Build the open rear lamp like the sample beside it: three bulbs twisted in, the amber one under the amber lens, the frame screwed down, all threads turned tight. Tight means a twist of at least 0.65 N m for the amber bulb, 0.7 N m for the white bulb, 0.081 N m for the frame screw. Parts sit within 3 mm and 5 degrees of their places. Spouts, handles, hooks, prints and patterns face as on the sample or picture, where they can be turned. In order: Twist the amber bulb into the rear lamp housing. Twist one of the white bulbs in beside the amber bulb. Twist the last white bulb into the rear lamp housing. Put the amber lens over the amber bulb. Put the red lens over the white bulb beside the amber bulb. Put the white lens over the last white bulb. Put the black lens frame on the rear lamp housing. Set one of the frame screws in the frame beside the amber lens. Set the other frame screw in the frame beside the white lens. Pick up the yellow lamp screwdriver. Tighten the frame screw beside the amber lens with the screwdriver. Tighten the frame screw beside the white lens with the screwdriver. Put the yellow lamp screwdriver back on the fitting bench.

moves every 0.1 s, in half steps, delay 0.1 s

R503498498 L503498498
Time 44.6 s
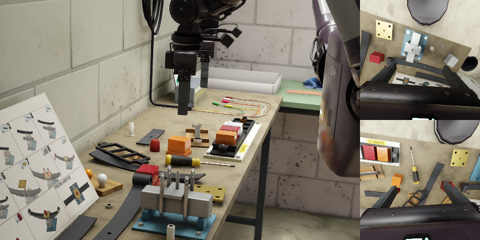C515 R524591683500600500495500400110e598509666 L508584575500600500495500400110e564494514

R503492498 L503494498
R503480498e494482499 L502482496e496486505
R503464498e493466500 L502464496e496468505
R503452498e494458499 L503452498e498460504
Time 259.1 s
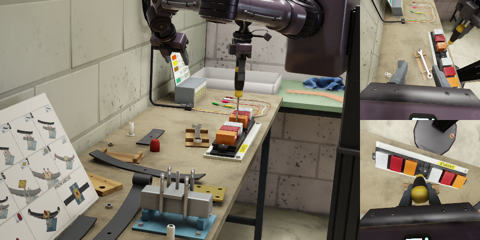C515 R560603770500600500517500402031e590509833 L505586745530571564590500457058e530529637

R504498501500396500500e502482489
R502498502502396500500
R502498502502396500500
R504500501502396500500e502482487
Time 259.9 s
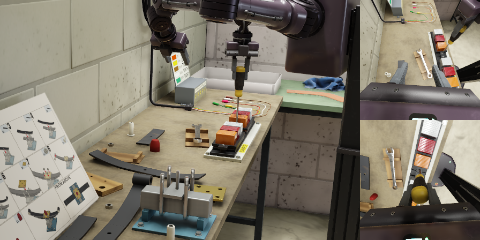C515 R560603770501600500598499518031e591501829 L505586745530571564590501457058e530529637

R502500502500396500500
R502500502500398502500e506482489
R502500502498398502500
R502500502498396500500e508482488
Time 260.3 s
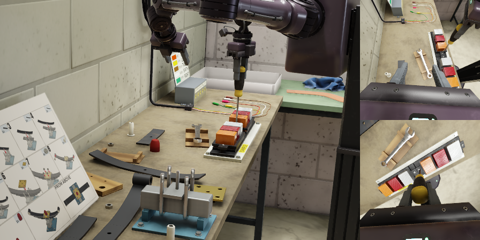C515 R560603770501600501557499582031e593497826 L505586745530571564590501457058e530529637

R502498502500396500500
R502498502500396500500
R504498499500396500500e505482485
R504498499498396500500
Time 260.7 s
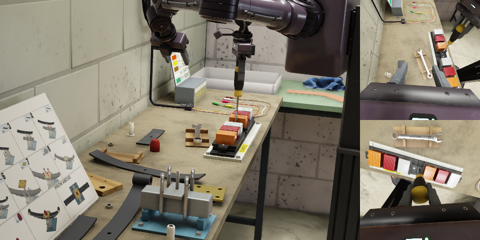C515 R560603770500600501481500598031e594493824 L505586745530571564590500457058e530529637

R502498502498398500500e507480484
R502498502500398500500
R504500501500396500500
R504500501500396500500
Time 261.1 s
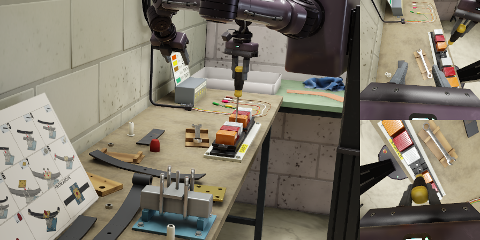C515 R560603770500600500417500555031e596488820 L505586745530571564590501457058e530529637

R502498502500404500500e506484480
R501500504500440500500
R501502504
R502504502500498500500
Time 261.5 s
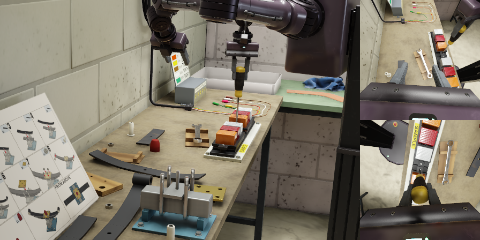C515 R560603770500600500400500493031e597485817 L505586745530571564590500457058e530529637

R504506499500508500500
R506504499500544500500
R504504499500584500500
R504504501500602500500e487520517
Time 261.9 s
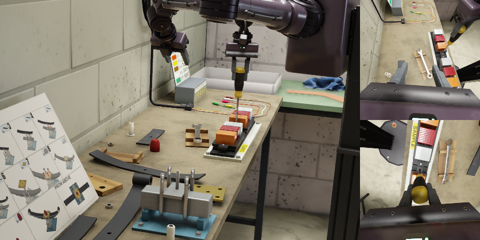C515 R560603770500600501400500506031e596486817 L505586745530571564590501457058e530529637

R504504501498604500500
R504504501500604502500
R504504501500606502500e489522516
R502504502500606502500
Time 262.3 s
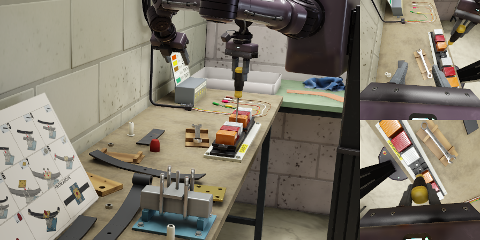C515 R560603770500600501426500567031e594491821 L505586745530571564590501457058e530529637

R502504502500606502500e491522514
R502504502500606502500
R502504502500606502500e491522514
R502504502500606502500
